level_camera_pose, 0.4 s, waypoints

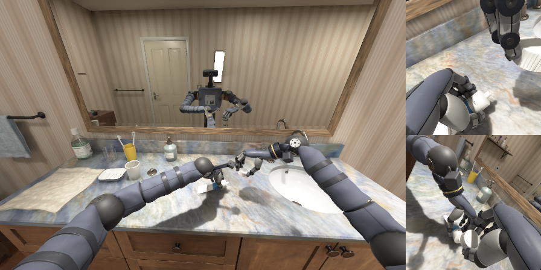R 173 378 465, -34 94 1, -80 -30 52, 28, tips 15 24 124, 21 68 125, 4 67 125, -12 62 122, -28 64 109. L 90 489 503, 32 95 -2, -13 3 -99, 28, tips 16 -25 124, 22 -67 125, 4 -68 125, -12 -69 122, -28 -65 110. Camera 1432, 0 41 91, 100 0 0
R543595366466594501420470552028t500500500i500500500m500500500r500500500l500500500 L522622376532595498487503401028t500500500i500500500m500500500r500500500l500500500

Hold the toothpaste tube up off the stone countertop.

R529581362466594499410468528013t501513497i499491497m500497499l500501500 L515607370570572496489506401013t503468488i499521493m500508497r500504499
